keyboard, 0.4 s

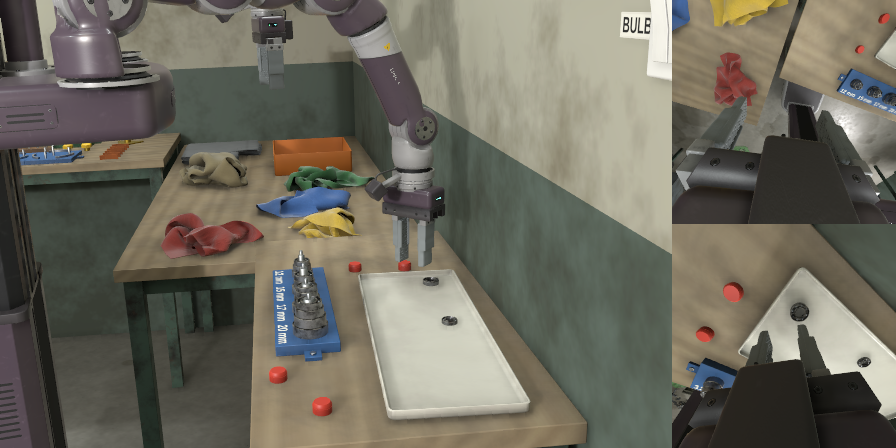R 117 418 1225, -1 100 0, 78 1 -63, 36. L -133 141 1511, 0 100 1, 27 0 -96, 94. Base. Camera 473, -1 28 96, 100 4 0

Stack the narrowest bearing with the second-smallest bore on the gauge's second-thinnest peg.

R> d25 f11 s4
